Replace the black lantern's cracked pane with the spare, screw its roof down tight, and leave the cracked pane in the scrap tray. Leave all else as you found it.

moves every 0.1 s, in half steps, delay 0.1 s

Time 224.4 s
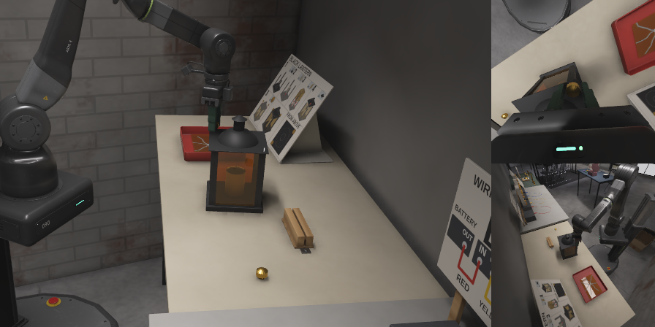C525 R491640607500600500503500600033e416531587

R498498498500390500500
R498498500500390500500
R498498500500392500500
R498498498500392500500
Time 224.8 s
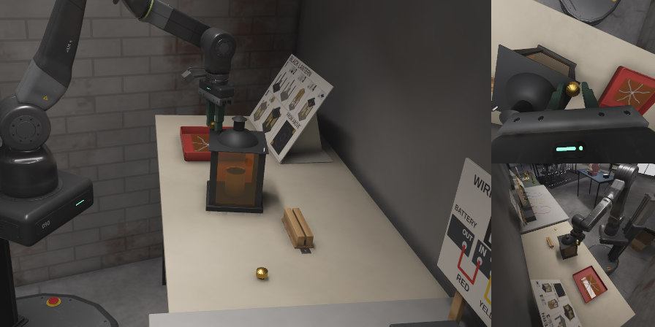C525 R491640607500600501427500569033e416531587

R498498496500390500500
R498498498500390498500
R498498498500392498500
R498498498498392500500
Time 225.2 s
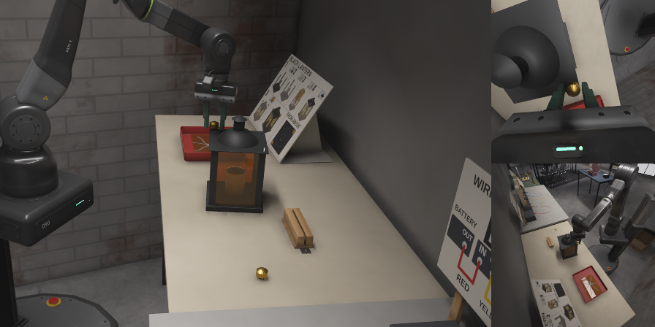C525 R491640607500600500400500492033e416531587

R498500498500390500500
R498500500500390500500
R498498498500398500500
R498498498500438500500
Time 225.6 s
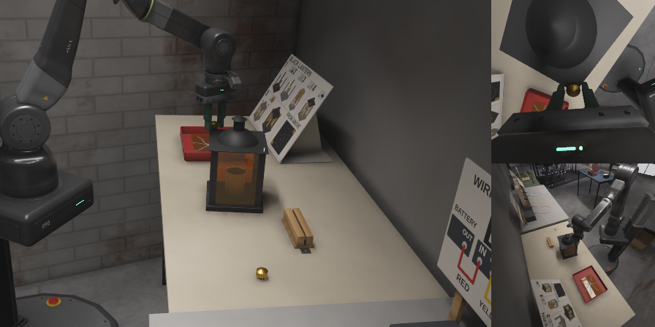C525 R491640607500600500438500422033e416531587

R498498498500480498500
hold
R498498498500500500467
hold
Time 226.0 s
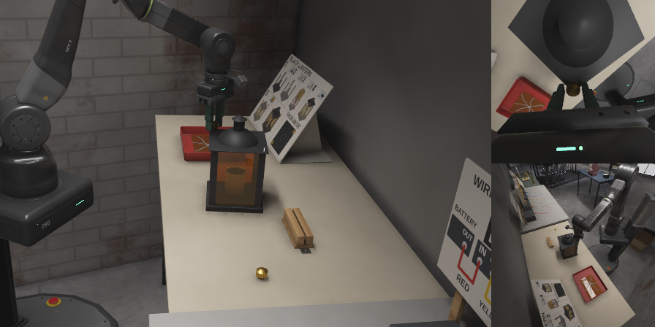C525 R491640607500600500445500416033e416531587

hold
hold
hold
hold
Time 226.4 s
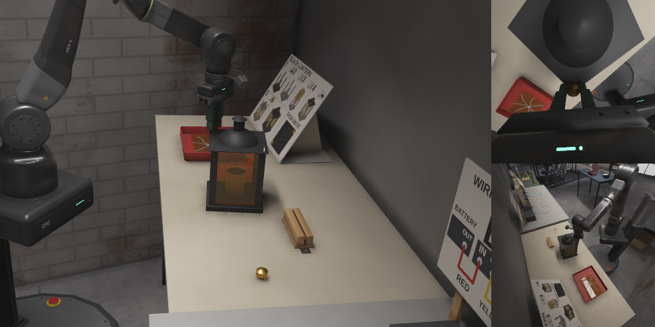C525 R491640607500600500445500416025e416531587

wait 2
R498498500502546500500
R498500500502594500500
R498500500500608500500
R498498498500608500500
